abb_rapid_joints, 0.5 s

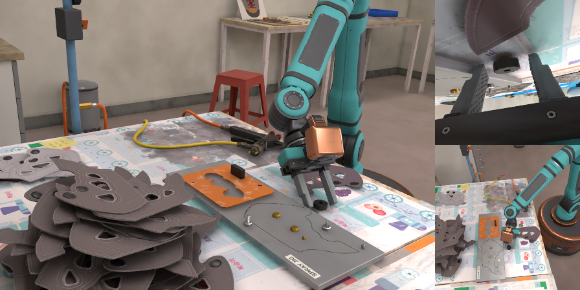R joints -5 9 119 65 38 -99, 751 184 17, 41 60 -69, -82 57 0, 50. Base. Camera 1595 471 464, -78 -51 -36, -56 83 4
MoveAbsJ [-4.8,8.7,118.7,65.1,38.3,-99.1], vmax, fine, tool0;
g_MoveTo 49.9;
Set_base [0.0,0.0,0.0];

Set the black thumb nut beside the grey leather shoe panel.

MoveAbsJ [-3.5,5.1,117.7,60.0,41.1,-93.1], vmax, fine, tool0;
g_MoveTo 90.3;
Set_base [0.2,-0.2,0.0];
